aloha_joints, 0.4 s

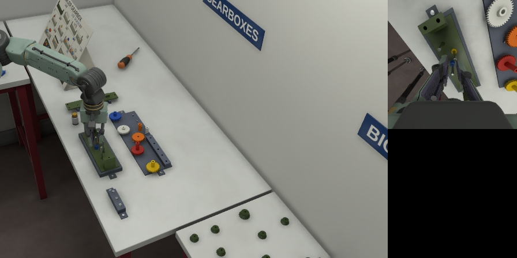R joints -39 105 84 119 -106 -88 -122, 611 -159 859, 0 0 -100, 67 -74 0, 18. Torso joints 591. Base. Camera -121 -1043 1921, 63 41 -66, 61 -78 9
[-0.678, 1.838, 1.463, 2.072, -1.858, -1.536, -2.134, 0.15, 0.591, 0.000, 0.000, 0.000]

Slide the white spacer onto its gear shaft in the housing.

[-0.649, 1.877, 1.380, 1.966, -1.925, -1.621, -1.941, 0.15, 0.592, 0.000, 0.000, 0.000]
